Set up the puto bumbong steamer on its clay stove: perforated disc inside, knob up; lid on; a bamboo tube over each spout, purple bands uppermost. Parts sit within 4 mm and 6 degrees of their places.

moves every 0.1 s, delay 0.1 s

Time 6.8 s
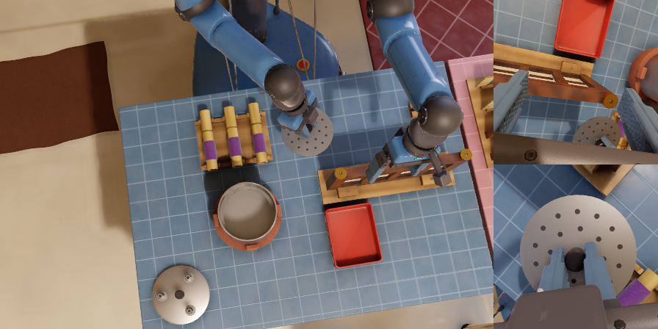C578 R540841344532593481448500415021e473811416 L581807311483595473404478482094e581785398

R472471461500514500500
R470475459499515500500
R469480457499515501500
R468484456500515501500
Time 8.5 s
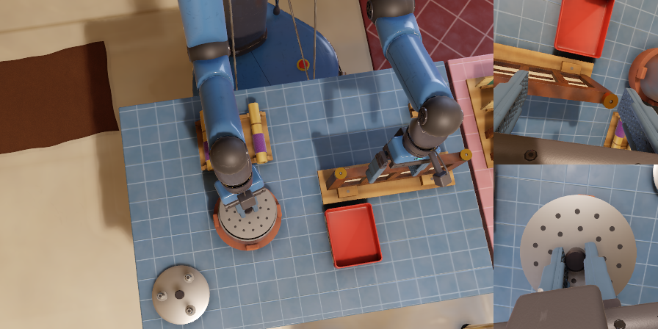C578 R503826294516593467410500457021e481807384 L581807311483595473404478482094e581785398

R500508501499501500500
R500510501
R500510500
R500511500
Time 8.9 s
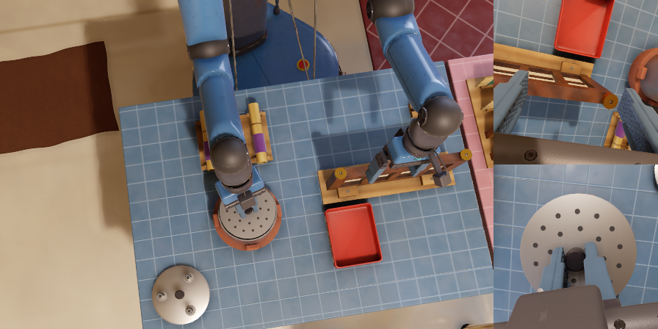C578 R503829294515593466409500458021e481808386 L581807310483595473404478482094e581785398

R500512501
R500515501
R500517500
R500517500
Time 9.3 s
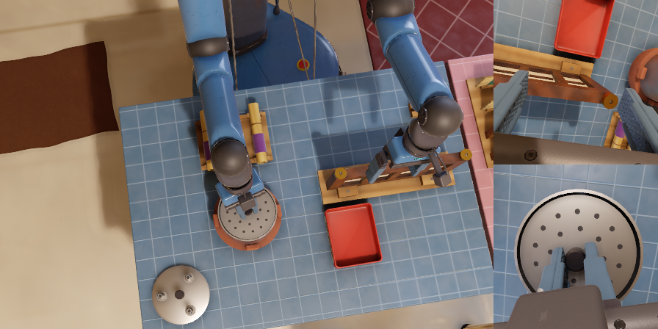C578 R503835294515593466409500458021e481808388 L581807310483595473404478482094e581785398

R500516501
R500510501
hold
hold
